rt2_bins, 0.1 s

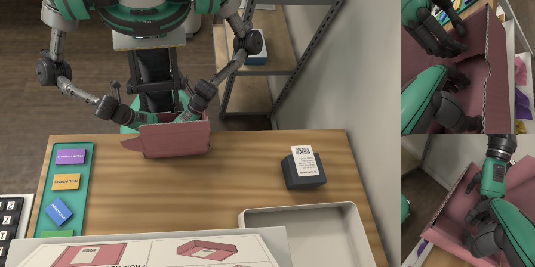R 389 -30 846, 2 0 -100, 4 100 0, 19, tips 16 44 118, 21 78 125, 4 79 125, -12 79 122, -28 82 109. L 397 90 798, 13 6 -99, -49 87 -1, 62, tips 16 -10 124, 20 -88 125, 4 -86 125, -12 -86 121, -28 -88 110. Base. Camera 818 48 1696, -42 11 -90, 15 99 5

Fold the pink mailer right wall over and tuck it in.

0 130 136 147 128 125 128 147 128 128 128 128 126 128 128 126 128 128 126 128 128 126 128 129 125 136 127 127 128 93 128 128 128 128 129 128 128 128 128 128 128 128 128 128 128 128 128 128
